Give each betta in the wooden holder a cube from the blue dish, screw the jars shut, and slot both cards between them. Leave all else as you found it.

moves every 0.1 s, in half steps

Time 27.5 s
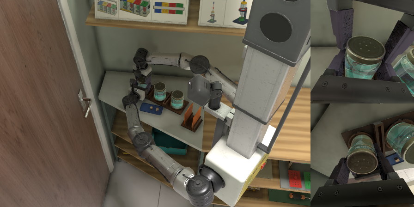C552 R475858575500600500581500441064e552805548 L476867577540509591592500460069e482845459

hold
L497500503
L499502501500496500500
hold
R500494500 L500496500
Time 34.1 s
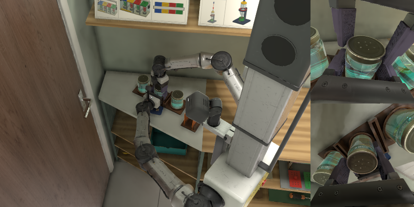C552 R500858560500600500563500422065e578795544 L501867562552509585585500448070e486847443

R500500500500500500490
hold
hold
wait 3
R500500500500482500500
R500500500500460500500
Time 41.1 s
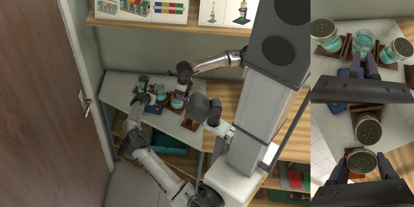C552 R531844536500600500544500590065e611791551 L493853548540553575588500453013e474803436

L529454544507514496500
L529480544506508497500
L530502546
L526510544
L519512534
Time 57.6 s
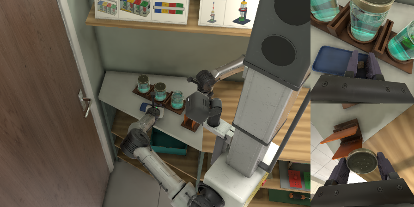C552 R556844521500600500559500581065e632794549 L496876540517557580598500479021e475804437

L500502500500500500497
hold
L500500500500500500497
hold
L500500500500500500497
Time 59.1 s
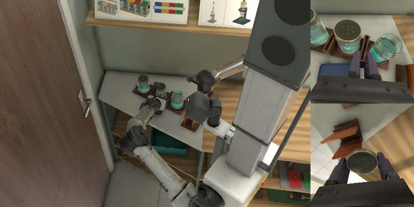C552 R556844521500600500559500581065e632794549 L504857542537554576590500456014e476795434

L549444511507542496500
L552452511506540497500
L554472512503528497500
L554488512503518497500
L555504514
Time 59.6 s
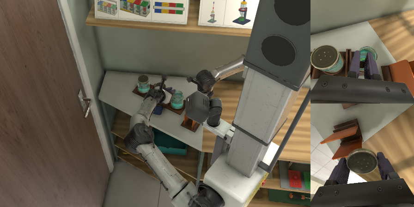C552 R556844521500600500559500581065e632794549 L518848545557550565575500434014e479797438

L551510515
L539512512
L525508509
L511504503
L503502500
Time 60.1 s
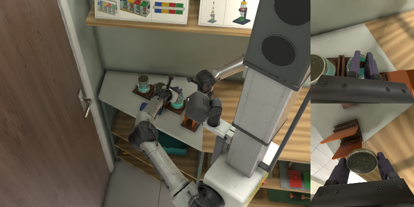C552 R556844521500600500559500581065e632794549 L526851547557550565575500434014e484798442

hold
hold
L500500500500500500540
L500500500500500500540
L500500500500500500540
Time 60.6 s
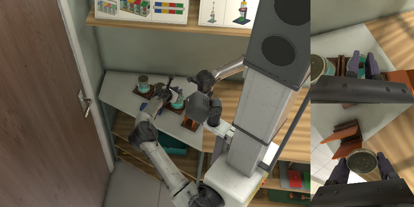C552 R556844521500600500559500581065e632794549 L526851547557550565575500434022e483798442

L500500500500500500540
L500500500500500500540
L500500500500500500540
L500500500500500500540
hold
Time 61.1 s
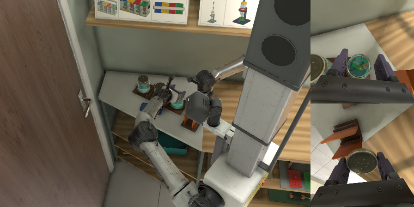C552 R556844521500600500559500581065e632794549 L526851547557550565575500434067e483799442

hold
hold
hold
hold
hold
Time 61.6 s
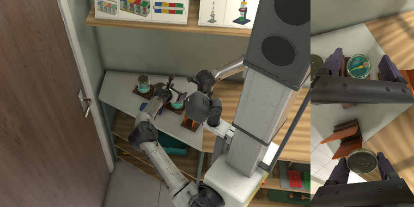C552 R556844521500600500559500581065e632794549 L526851547557550565575500434084e483799442

hold
hold
L500504500506500494500
L500510500512500489500
L499516499519500482500
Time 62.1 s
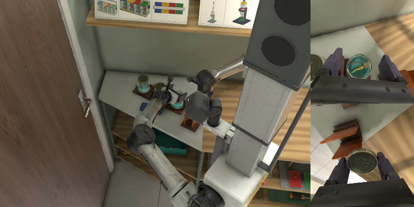C552 R556844521500600500559500581065e632794549 L526852547560543568575500434084e481803442

R499500501 L500520497526500478500
R484502512 L497530497527500477500
R465504528 L496538499526500478500
R442506547 L496546501522500479500
R427508559e442490506 L499550501519500482500e509608486
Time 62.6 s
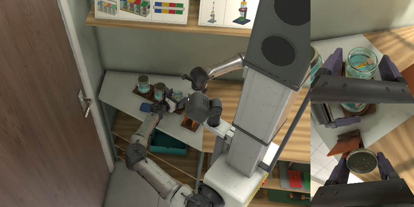C552 R547845528500600500559500581065e627793550 L526862547565515574575500434084e474834436

R419508566e432490504 L500540500513500488500
R419508566e431494503 L500526500506500494460
R421510565e432498501 L500514500501500499460
R427514559 L499506501501500499460
R450522540 L500500500500500500460
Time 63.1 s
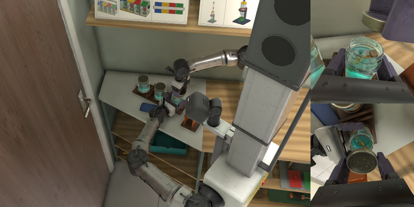C552 R526848544500600499559500581065e608792551 L525867547566508575575500434069e476845435

R476532521 L501500499500500500460
R491538508501504501500 L501500499500500500490
R499536501500508500500 L501500499500500500490
R500526500500514500500 L501500499500500500490
R500516500500522500500
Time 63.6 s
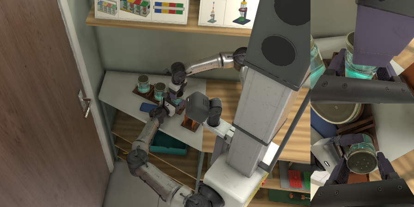C552 R524856546500600500565500576065e605796552 L525867547566508575575500434069e476845435

R501510499500530500500
R501508499500534500500 L500500500
R501510499500530500500
R500504500500522500500
hold
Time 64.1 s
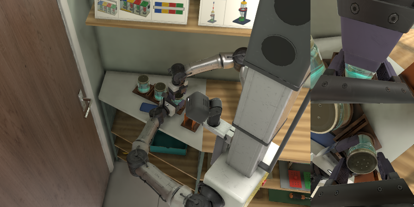C552 R524858545500600500582500558065e604796552 L526867547566508575575500434069e476845435

R500500500500504500500
hold
hold
R500500500500520500500
R500500500500544500500e497490497
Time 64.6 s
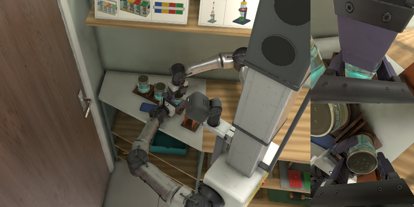C552 R524858545500600500587500549065e604796552 L525867547566508575575500434069e476845435

R500500500500576500500
R500502500500602500500
R500502500500616500500e494484494
R500502500500618500500
R500502500500614500500
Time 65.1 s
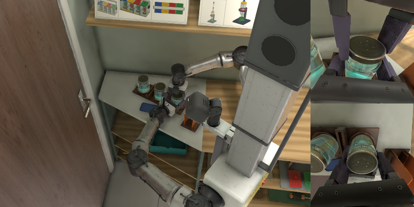C552 R524858545500600500590500456065e603792550 L526867547566508575575500434069e476845435

R500502500500606500500
R500502500500586500500e496488496
R500500500500564500500
R500500500500536500500
R500500500500518500500
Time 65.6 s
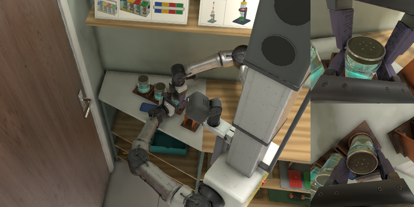C552 R524859545500600500555500416065e603790550 L526867547569508572572500431069e476845436

hold
hold
R500500503500510500513 L499500504500488500516
hold
hold
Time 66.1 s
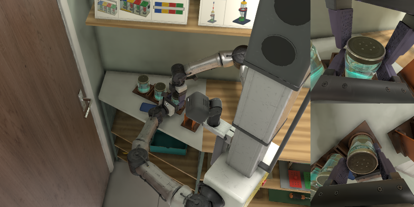C552 R524858545500600500554500416068e603790550 L526867547569509572572500431069e476844436

hold
hold
R499500499500502500500
hold
hold
